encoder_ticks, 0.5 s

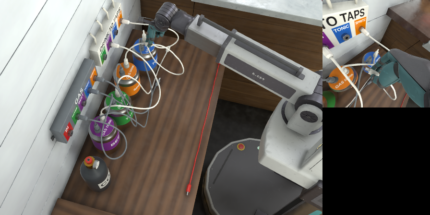R joints 0 95 118 -10 -73 64, 731 -5 1053, 7 39 -92, 54 -79 -30, 11, tips 15 35 122, 23 61 123, 6 62 123, -8 28 64, -17 31 56. Torso joints 709. Base. Camera 194 771 2155, 26 -42 -87, -85 -53 0
2052,3134,118,1939,1217,2774,11,15,35,122,23,61,123,6,62,123,-8,28,64,-17,31,56,709,0,0,2048

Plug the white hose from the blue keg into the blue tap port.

1996,3152,202,1766,1118,2983,0,17,57,113,22,51,120,5,51,118,-8,28,64,-17,31,57,709,0,0,2048
